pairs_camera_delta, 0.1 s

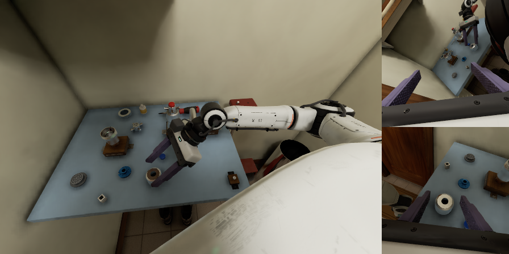R -120 140 464, -69 66 31, -38 -69 62, 76. L -341 200 44, 17 -42 89, 70 69 19, 128. Base. Head -30 48. Camera 498, 0 -67 -74

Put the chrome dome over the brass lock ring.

R: position x=-3 y=+14 z=+13 rotation rx=+0.0 ry=+0.3 rz=+0.4 grip=-38 | L: position x=+0 y=+0 z=+0 | base forward=+0 left=+0 turn_left=+0.0
